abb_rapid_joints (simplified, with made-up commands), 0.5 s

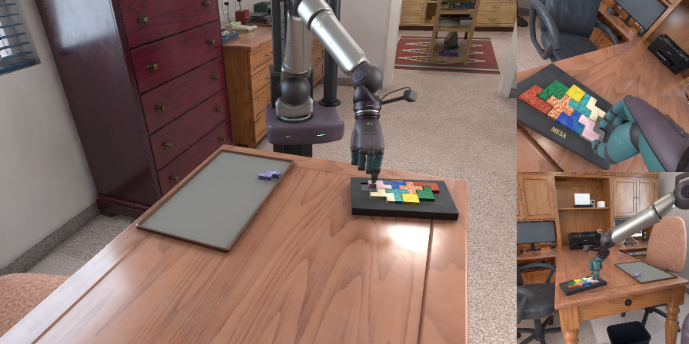R joints -7 25 16 93 -41 34 59, 607 148 55, 1 5 -100, 98 -19 0, 12, tips 15 28 124, 15 66 125, 6 44 72, -10 41 64, -22 40 58. Torso joints 461. Camera 1424 -113 550, -87 -2 -50, 1 100 -6
MoveAbsJ [-6.6,25.0,15.5,93.5,-40.7,34.4,59.0], v10, fine, tool0;
g_MoveTo 12.3;
Set_thumb [15.0,27.6,124.3];
Set_index [15.1,66.0,125.2];
Set_middle [6.1,43.7,71.6];
Set_ring [-10.0,41.0,64.0];
Set_little [-22.0,39.8,57.7];
Set_torso [460.9];

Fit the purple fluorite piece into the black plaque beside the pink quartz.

MoveAbsJ [-5.9,24.7,16.1,93.3,-39.9,34.6,57.6], v10, fine, tool0;
g_MoveTo 18.0;
Set_thumb [14.9,21.6,124.3];
Set_index [15.1,71.9,125.2];
Set_middle [6.4,43.7,74.4];
Set_ring [-10.0,40.0,65.8];
Set_little [-21.4,38.7,59.7];
